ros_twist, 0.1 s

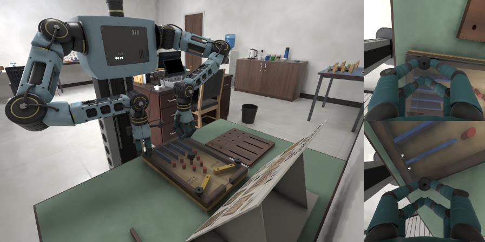R 297 -82 843, 0 0 -100, 92 -38 0, 19, tips 17 -17 130, 19 18 131, -19 5 126, -19 -5 126. L 307 133 841, 0 0 -100, 99 13 0, 19, tips 20 17 130, 19 -18 131, -19 -4 126, -19 6 126. Base. Camera 859 -374 1256, -68 61 -41, 67 74 -2

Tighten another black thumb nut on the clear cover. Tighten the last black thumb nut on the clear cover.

right_twist: {linear: {x: 0.000, y: 0.000, z: 0.006}, angular: {x: 0.00, y: 0.00, z: 0.00}}
right_gripper: {position: 0.005}
right_thumb: {thumb_x: -0.005, thumb_y: -0.085, thumb_z: 0.030}
right_index: {index_x: 0.010, index_y: 0.136, index_z: 0.065}
right_middle: {middle_x: 0.000, middle_y: 0.075, middle_z: 0.040}
right_ring: {ring_x: 0.000, ring_y: -0.075, ring_z: 0.040}
left_twist: {linear: {x: 0.003, y: 0.001, z: 0.005}, angular: {x: 0.00, y: 0.00, z: 0.00}}
left_gripper: {position: 0.005}
left_thumb: {thumb_x: 0.004, thumb_y: 0.086, thumb_z: 0.030}
left_index: {index_x: -0.010, index_y: -0.135, index_z: 0.065}
left_middle: {middle_x: 0.000, middle_y: -0.075, middle_z: 0.040}
left_ring: {ring_x: 0.000, ring_y: 0.075, ring_z: 0.040}
cmd_vel: {linear: {x: 0.000, y: 0.000}, angular: {z: 0.00}}
